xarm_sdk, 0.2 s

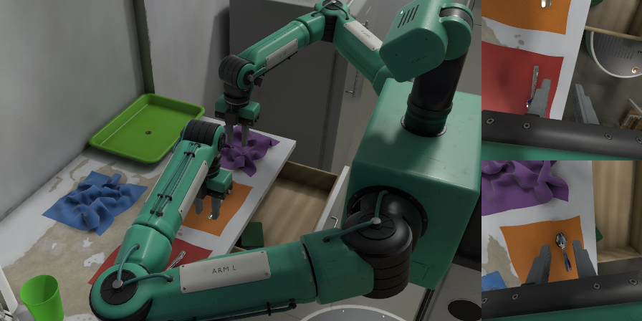R 507 -177 911, -1 -1 -100, -100 1 1, 32. L 462 97 901, 0 0 -100, -100 1 0, 33. Base. Camera 72 807 1692, 31 -72 -62, -92 -40 1
right.set_servo_cartesian([507.3, -177.2, 910.7, 179.6, -0.5, -90.5])
right.set_gripper_position(248)
left.set_servo_cartesian([462.1, 96.6, 900.9, 179.8, -0.2, -90.6])
left.set_gripper_position(252)
base.move(0.0, 0.0, 0.0)

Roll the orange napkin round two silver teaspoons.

right.set_servo_cartesian([506.6, -176.5, 911.4, 179.7, -0.5, -90.5])
left.set_servo_cartesian([461.4, 97.3, 901.3, 179.9, -0.2, -90.6])
base.move(35.5, 6.2, 0.0)
